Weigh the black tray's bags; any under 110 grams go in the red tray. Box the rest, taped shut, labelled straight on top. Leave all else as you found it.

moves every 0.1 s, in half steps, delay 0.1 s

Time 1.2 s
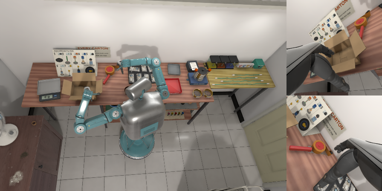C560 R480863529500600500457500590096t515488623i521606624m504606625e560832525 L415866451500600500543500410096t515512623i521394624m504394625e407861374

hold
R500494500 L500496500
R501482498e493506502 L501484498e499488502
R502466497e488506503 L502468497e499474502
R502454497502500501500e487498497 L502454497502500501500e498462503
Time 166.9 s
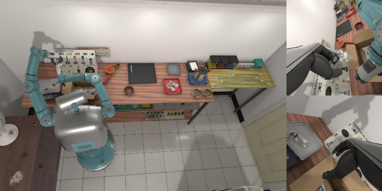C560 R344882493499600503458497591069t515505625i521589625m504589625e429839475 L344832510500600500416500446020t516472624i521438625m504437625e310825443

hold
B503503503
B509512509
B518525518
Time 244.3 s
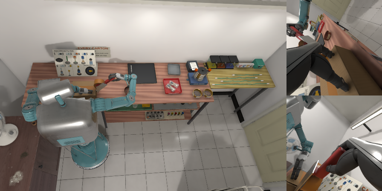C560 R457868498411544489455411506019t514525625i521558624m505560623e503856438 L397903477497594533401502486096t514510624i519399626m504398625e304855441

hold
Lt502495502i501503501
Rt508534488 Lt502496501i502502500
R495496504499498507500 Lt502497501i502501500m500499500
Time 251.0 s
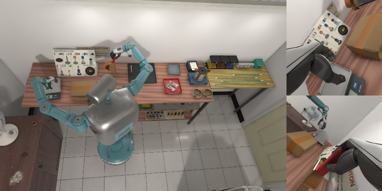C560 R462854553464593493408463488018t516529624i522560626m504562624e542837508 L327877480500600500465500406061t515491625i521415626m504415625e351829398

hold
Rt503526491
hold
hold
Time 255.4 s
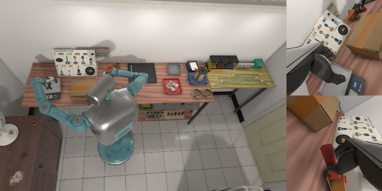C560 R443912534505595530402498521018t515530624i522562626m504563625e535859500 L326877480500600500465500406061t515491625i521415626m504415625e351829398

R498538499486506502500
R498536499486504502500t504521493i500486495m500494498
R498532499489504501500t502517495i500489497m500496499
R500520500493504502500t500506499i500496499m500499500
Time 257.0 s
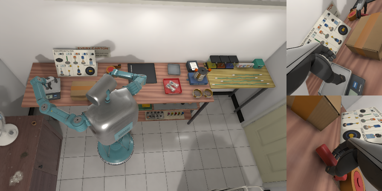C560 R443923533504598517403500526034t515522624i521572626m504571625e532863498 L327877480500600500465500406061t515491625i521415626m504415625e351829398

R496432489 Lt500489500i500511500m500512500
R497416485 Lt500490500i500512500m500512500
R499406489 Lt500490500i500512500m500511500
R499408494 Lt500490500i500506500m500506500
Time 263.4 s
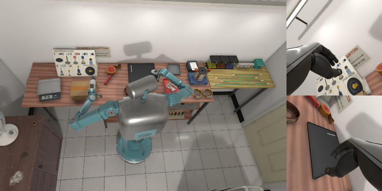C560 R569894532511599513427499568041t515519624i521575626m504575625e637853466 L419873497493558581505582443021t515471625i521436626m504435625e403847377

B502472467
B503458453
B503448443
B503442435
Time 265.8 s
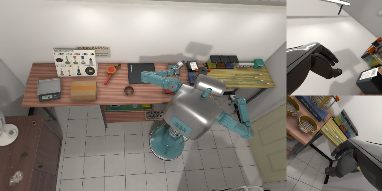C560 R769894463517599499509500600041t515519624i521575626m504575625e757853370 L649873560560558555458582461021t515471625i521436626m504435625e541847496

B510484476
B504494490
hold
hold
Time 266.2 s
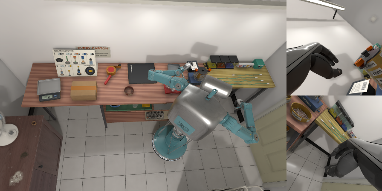C560 R778894454517599498515500599041t515519624i521575626m504575625e763853359 L665873558563558552455582463021t515471625i521436626m504435625e557847503

L505518504 B500499499
L514536508
L523554513
L523566516500498500500
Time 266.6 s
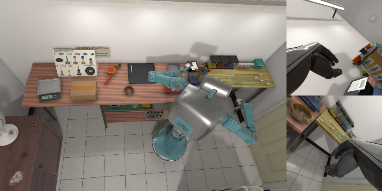C560 R778894454517598498515500599041t515519624i521575626m504575625e762853359 L667878559563558552455582464021t515471625i521436626m504435625e559851501

L523572516
L526572515
L526572515
L525572517
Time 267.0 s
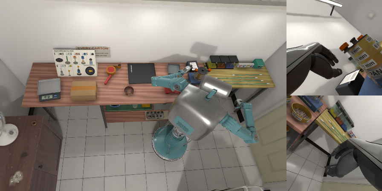C560 R778894454517598498515500599041t515519624i521575626m504575625e763853359 L672893563563557552456582463021t515471625i521436626m504435625e568865498

L524564518
L525554517
L525540517
L524532518
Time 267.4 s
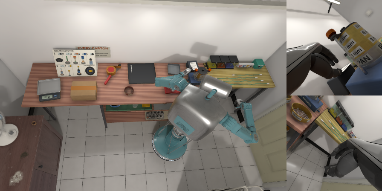C560 R778894454517598498515500599041t515519624i521575626m504575625e763853359 L678906566563557552456582463021t515471625i521436626m504435625e578870500

L521526519
L521522516
L513514510
hold
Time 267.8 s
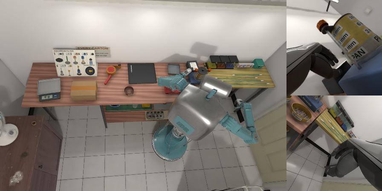C560 R778894454517598498515500599041t515519624i521575626m504575625e763853359 L682911570563557552456582463021t515471625i521436626m504435625e585872503

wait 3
L499500502
hold
L499500502
hold
hold
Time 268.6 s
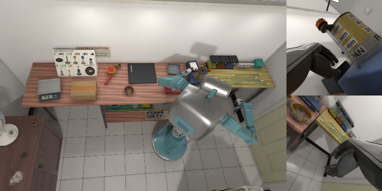C560 R778894454517598498515500599041t515519624i521575626m504575625e763853359 L682912570563558552456582463021t515471625i521436626m504435625e586872503

hold
L510504510
L520506520
L526504522
L525504520
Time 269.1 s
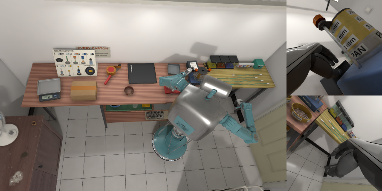C560 R778894454517598498515500599041t515519624i521575626m504575625e763853359 L685912573563557552456582463021t515471625i521436626m504435625e589873505

L525502520
L522500520
L522500520
L522500517t500496500i500504500m500503500
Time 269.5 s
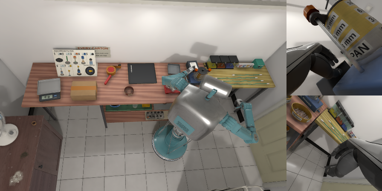C560 R778894454517598498515500599041t515519624i521575626m504575625e763853359 L690913577563558552456582463021t515471625i521436626m504435625e596873507

L514496511t500494500i500506500m500505500
L505494504t500494500i500507500
Lt500494500i500507500m500505500
Lt500495499i500507499m500505500
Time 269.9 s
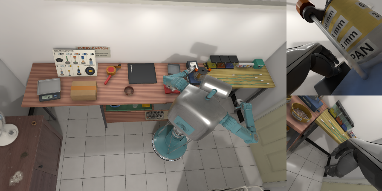C560 R778894454517598498515500599041t515519624i521575626m504575625e763853359 L692912579563558552456582463010t516466625i521442626m504440625e600872509

L500498500t500495499i500507499m500505500
Lt500495500m500505500
Lt499500500i500501500m500505500
L500500500t500498499i500503499m500500499
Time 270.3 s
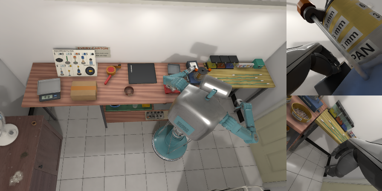C560 R778894454517598498515500599041t515519624i521575626m504575625e763853359 L692912579563558552456582463002t515463625i521447626m504446625e599872509

Lt500494497i500505498m500500499
L500494500t501490496i499507497m500501498
L500484500t501489496i499508497
L499480502
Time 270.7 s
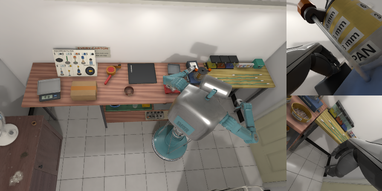C560 R778894454517598498515500599041t515519624i521575626m504575625e763853359 L692911579563557552456582463000t515462624i521447625m504447624e599872509

L499480502t501490497
L498476503
L496472502
L495472504t501493498m500502500
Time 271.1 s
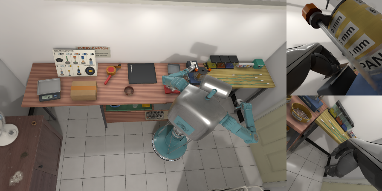C560 R778894454517598498515500599041t515519624i521575626m504575625e763853359 L692906580563558552456582463000t515459623i521449625m504447624e597872509

L496476502t501494498
L499484502m500503499
L499494502501500498500
hold
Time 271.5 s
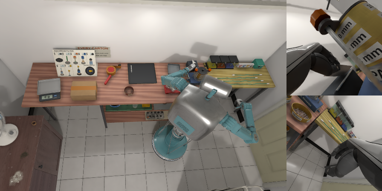C560 R778894454517598498515500599041t515519624i521575626m504575625e763853359 L691902580563558552456582463000t515459623i521449625m504447624e594872508

hold
hold
R487500510500502503500t500506500i500493500m500495500 L496484502501500498500e491492505
R470500525501504506500t500512500i500488500m500489500 L489466504504500495500
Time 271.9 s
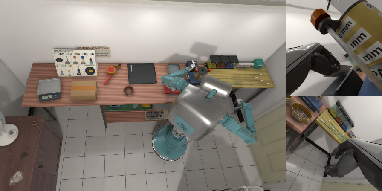C560 R778894454517599498515500599041t515519624i521574626m504575625e763853359 L691902580563557552456582464000t515459623i521449625m504448624e594871508

R451500540502506507500t500512500i500487499m500489500 L484456505506500492500
R438498553503506510500t500509500i500493499m500490500 L479452501506500492500
R429498562504508511500t500503500i500496500m500495500 L472448496507504491500
R425498564503510512500i500501500m500499500 L466448491509508489500
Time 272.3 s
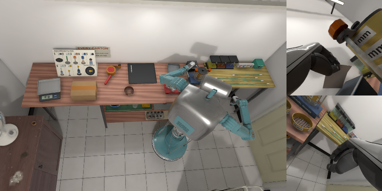C560 R767894463511599499520499598016t515531624i521562625m504563625e761858367 L688892581566551555460586467000t515459623i521449625m504448624e590869509

R422500564503510512500t500506498i500495499m500498499 L455446483509510489500
R425498564503508512500t500501500i500499500m500499500 L447444474507514488500
R424498562503508512500t500505499i500497499m500498500 L444442471508516486500
R424498562504508511500t501511497i499493498m500496499 L447446474508516486500
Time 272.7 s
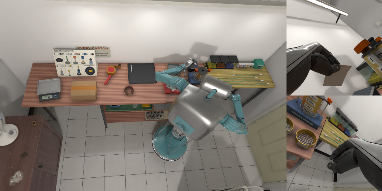C560 R750894477501600500526499596011t515534624i521559625m504561625e756865382 L678879577575542552466591476000t515459623i521449625m504448624e578861511

R428500560503508510500t500499501i500501501m500500501 L457458477509514489500
R436500557503508510500 L471470482506510492500i500505498m501503498
R448500544503506510500t499493502m500502501 L485484491
R465500529502504507500i500502500
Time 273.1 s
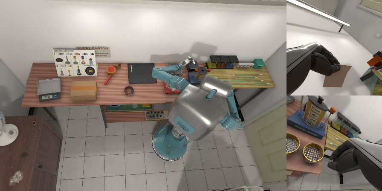C560 R735893489494600502532500595010t515535624i521559626m504560626e749869397 L670871572581534547470594483000t515459623i521449625m504448624e569850512

R482500514
hold
hold
hold
hold
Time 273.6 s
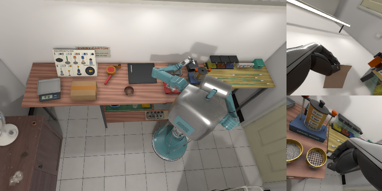C560 R732893492492600503533500594012t515533624i521560625m504560626e746870401 L670871572582534547470594483000t516459623i521449625m505448623e568849512

hold
R502500501
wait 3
B499503503
B493510512
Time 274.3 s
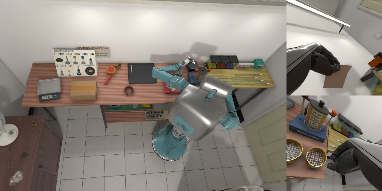C560 R732893492492600503533500594012t515533624i521560625m504560626e746870401 L670871572581534547470594483000t516459623i521449625m505448623e568849512

B485520524
B477529536
B471537546
B466542553
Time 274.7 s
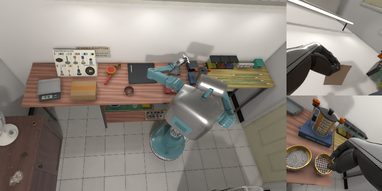C560 R717893499492600502527500596012t515533624i521560625m504561626e737870409 L649871574578534552471594481000t516459623i521449625m505448623e551850507

Lt502494498m500503498 B463546557
B462547559
B462546559
B465543555
